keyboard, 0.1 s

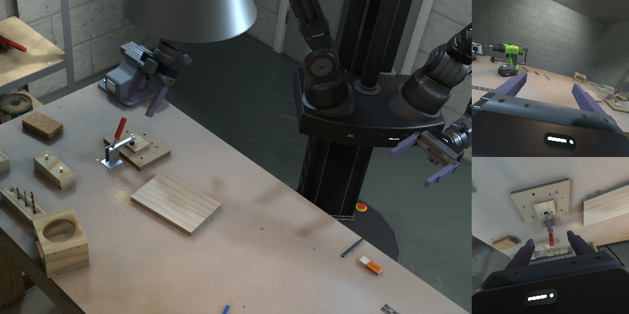R -161 1186 1556, -39 82 -42, 73 0 -69, 80. L 557 1113 1287, -77 7 -63, -63 -7 77, 110. Camera 1349, 6 66 75, 100 -10 0

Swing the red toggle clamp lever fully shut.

R> d3 r2 w3 i1 l1
